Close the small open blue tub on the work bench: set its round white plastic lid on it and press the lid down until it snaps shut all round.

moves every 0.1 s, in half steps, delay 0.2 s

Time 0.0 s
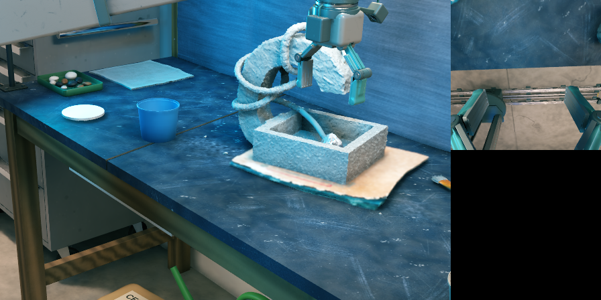C522 R541585519500600500563500423096e516533517

hold
R484504519
R460510549
R434516579
R416520598
R409522605
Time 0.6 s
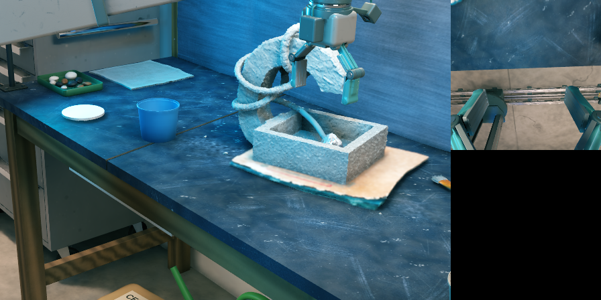C522 R536587526500600500564500423096e511535522

R408522609
R408522609
R408524609
R408524609
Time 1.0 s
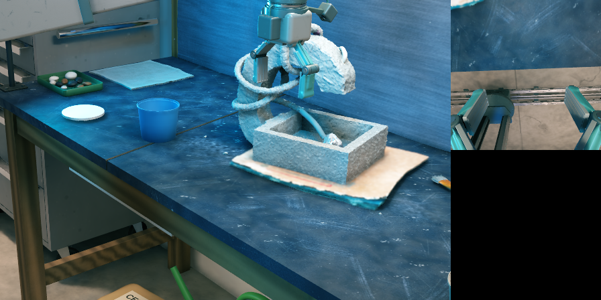C522 R520590543500600500563500423096e497538538

R408524609
R408524609
R408526609
R408526609
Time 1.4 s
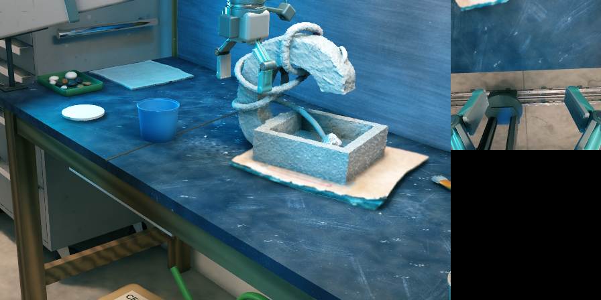C522 R505594562500600500563500423096e482542553

R408526611
R408526609
R408526609
R408528609
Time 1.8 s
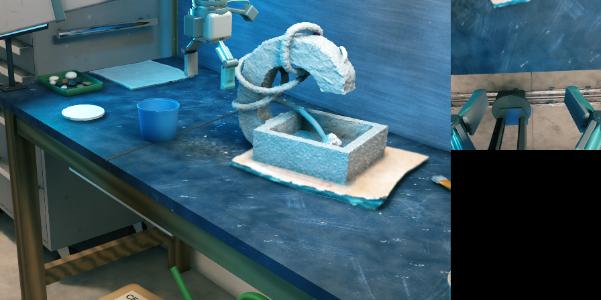C522 R489599580500600500563500423096e467546569

R408528609
R408528609
R408530609
R408530609
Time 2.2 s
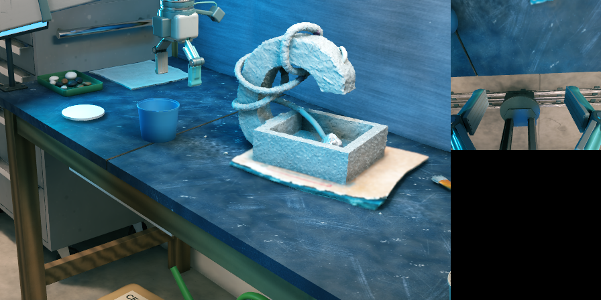C522 R474603598500600500563500423096e454550585

R408530609
R408530609
R408532609
R409534607
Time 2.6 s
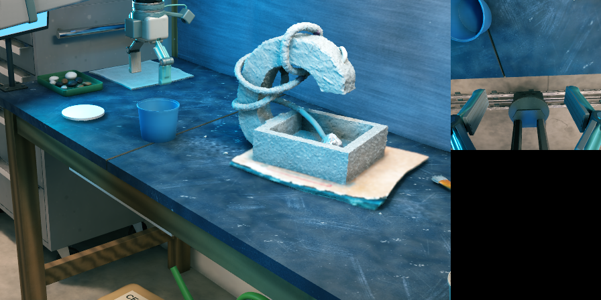C522 R459608616500600500563500423096e440554600

R409536607
R409536607
R411538607
R411540607
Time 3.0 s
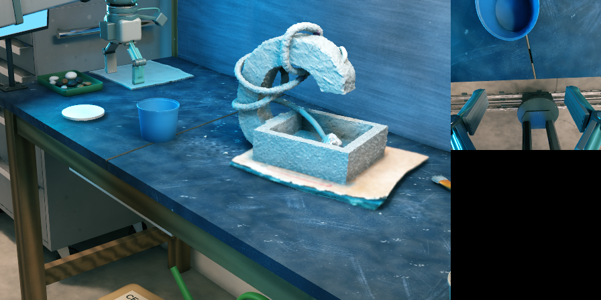C522 R443614634500600500563500423096e427560616

R411542605
R411544605
R411546605
R411552603
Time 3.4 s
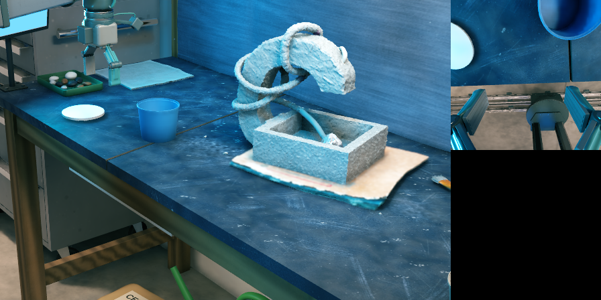C522 R428621652500600500563500423096e414566632

R414554602
R416564598
R421572593
R437576576
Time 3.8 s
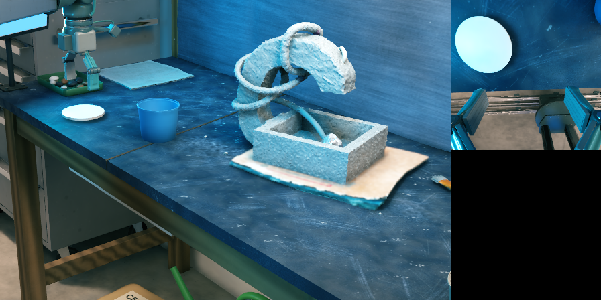C522 R414630669500600500563500423096e402574648

R455576553
R476558530
R490534512
hold
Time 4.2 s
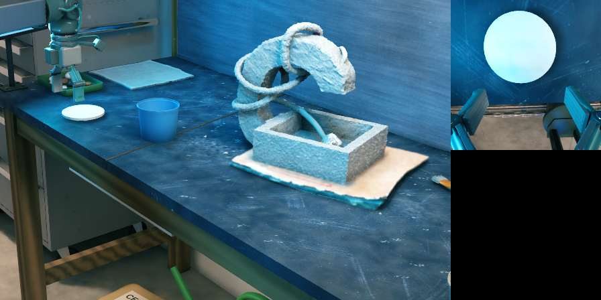C522 R405643680500600500563500423096e395584657

hold
hold
R500524498
R502544498
R504554501
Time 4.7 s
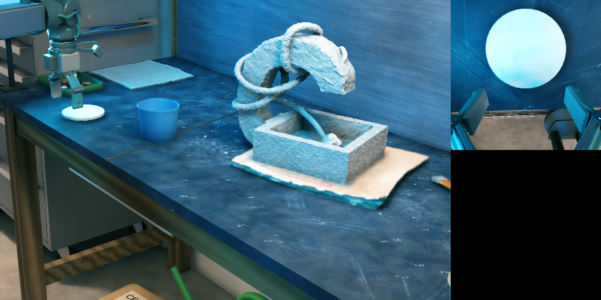C522 R405644680500600500563500423096e394586658

R506544503
R507528505
R507518505
hold
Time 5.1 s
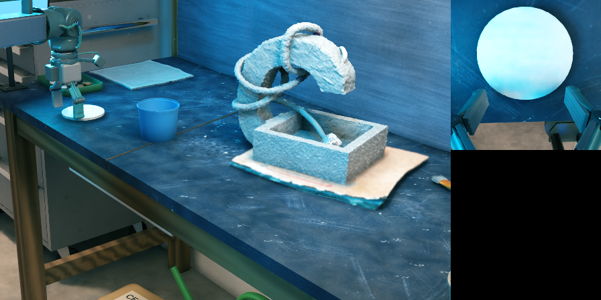C522 R405652680500600500563500423096e395593658

R504504503
hold
R500500500500500500491
hold
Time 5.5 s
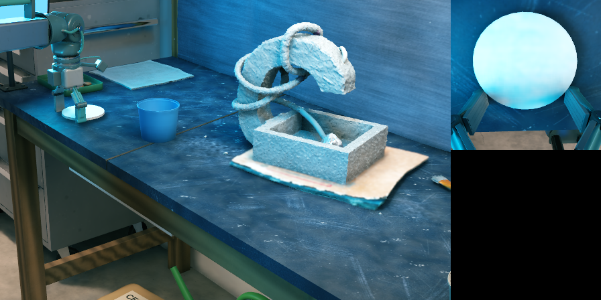C522 R406654681500600500563500423096e396594659

hold
hold
hold
hold
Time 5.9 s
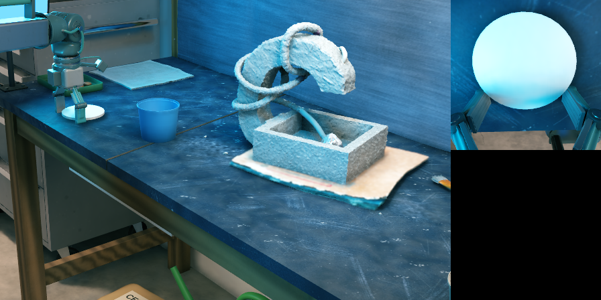C522 R406654681500600500563500423091e396594659

R507468495
R519434487
R540406473
R561400459
R579408446
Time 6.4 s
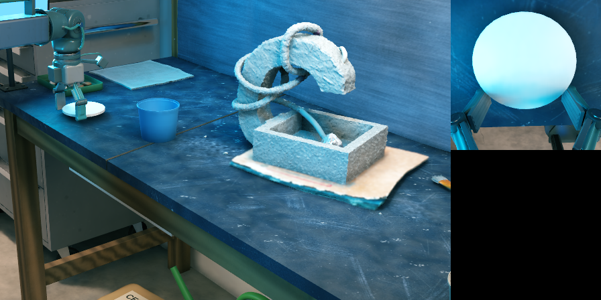C522 R408647680500600500563500423090e398587657

R591420436
R601436429
R607446427
R612458423
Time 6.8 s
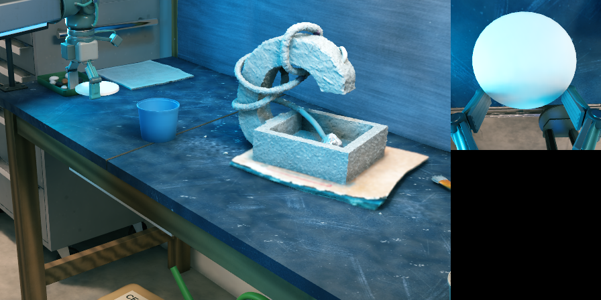C522 R421632671500600500563500423090e410574648

R613468422
R613478422
R610488423
R596496435
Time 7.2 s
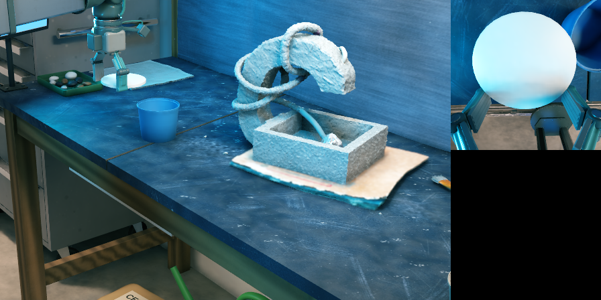C522 R439625658500600500563500423090e427569637

R577502447
R547504468
R523504484
hold
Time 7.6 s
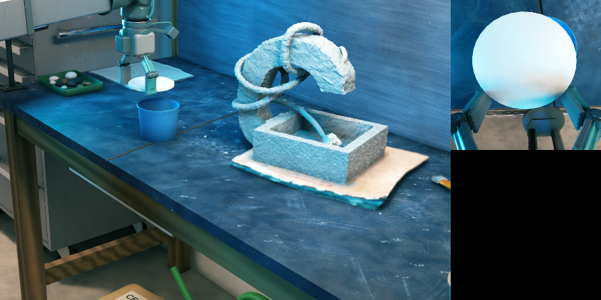C522 R454624648499600500563500423090e438568630

hold
hold
R499510496
R498520491
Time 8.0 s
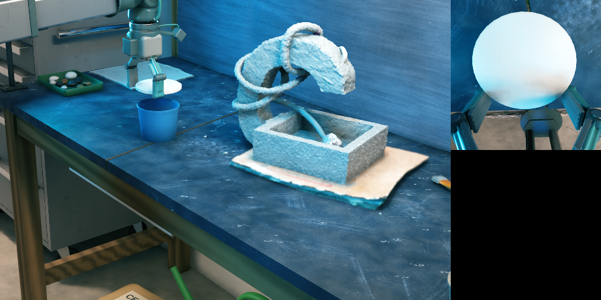C522 R457625646500600500563500423090e440569628

R498530489
R499532494
R498534498
R500532500
